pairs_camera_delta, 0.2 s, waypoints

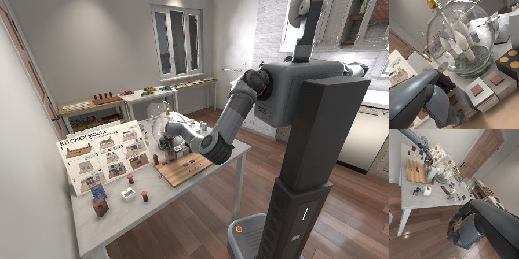R 562 -289 1217, 5 89 46, -98 -4 18, 1, tips 17 34 123, 25 60 124, 6 45 64, -14 43 56. L -162 129 1020, 3 90 44, 63 33 -71, 44, tips 16 -12 124, 26 -73 125, 6 -73 124, -13 -42 56. Base. Camera 1524, -5 -89 -45

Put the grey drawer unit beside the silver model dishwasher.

R: position x=+0 y=+0 z=+0 grip=-1 thumb thumb_x=+1 thumb_y=+6 thumb_z=-2 index index_x=-1 index_y=-7 index_z=-2 middle middle_x=+0 middle_y=+0 middle_z=+0 ring ring_x=+0 ring_y=+0 ring_z=+0 | L: position x=+0 y=+1 z=+0 rotation rx=+0.0 ry=+0.0 rz=+0.1 grip=-15 thumb thumb_x=+2 thumb_y=-23 thumb_z=-3 index index_x=-1 index_y=+11 index_z=-2 middle middle_x=+0 middle_y=+11 middle_z=-3 ring ring_x=+0 ring_y=+0 ring_z=+0 | base forward=+0 left=+0 turn_left=+0.0
